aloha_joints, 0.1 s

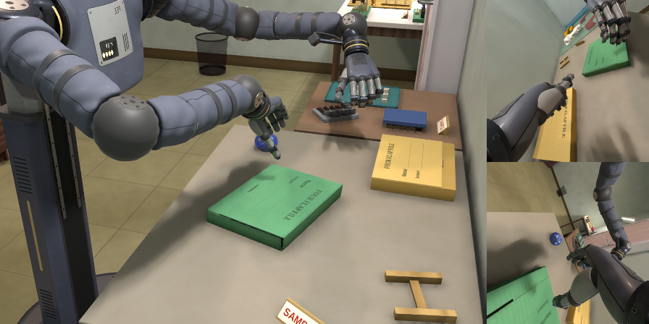R joints 74 23 -94 104 83 -31 -46, 436 121 869, 34 34 -88, -43 89 17, 82, tips 15 -2 124, 21 95 126, 4 95 126, -12 96 122, -27 96 106. L joints 42 58 -34 79 106 -70 -66, 567 345 883, 13 -15 -98, -38 90 -19, 0, tips 65 -96 80, 23 -61 92, 5 -62 96, -12 -58 91, -30 -52 79. Torso joints 654. Base. Camera 815 -957 1392, -34 82 -45, 92 39 0
[0.733, 1.009, -0.600, 1.374, 1.843, -1.223, -1.144, 0.00, 0.065, -0.096, 0.080, 0.023, -0.061, 0.092, 0.005, -0.062, 0.096, -0.012, -0.058, 0.091, -0.030, -0.052, 0.079, 1.300, 0.398, -1.648, 1.822, 1.443, -0.538, -0.798, 0.86, 0.015, -0.002, 0.124, 0.021, 0.095, 0.126, 0.004, 0.095, 0.126, -0.012, 0.096, 0.122, -0.027, 0.096, 0.106, 0.654, 0.000, 0.000, 0.000]

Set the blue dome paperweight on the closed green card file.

[0.728, 1.011, -0.597, 1.376, 1.848, -1.221, -1.146, 0.00, 0.065, -0.096, 0.080, 0.023, -0.061, 0.092, 0.005, -0.063, 0.097, -0.012, -0.058, 0.091, -0.030, -0.052, 0.079, 1.300, 0.398, -1.649, 1.824, 1.438, -0.539, -0.793, 0.86, 0.015, -0.002, 0.124, 0.021, 0.095, 0.126, 0.004, 0.096, 0.125, -0.012, 0.096, 0.122, -0.027, 0.096, 0.106, 0.654, 0.000, 0.000, 0.106]
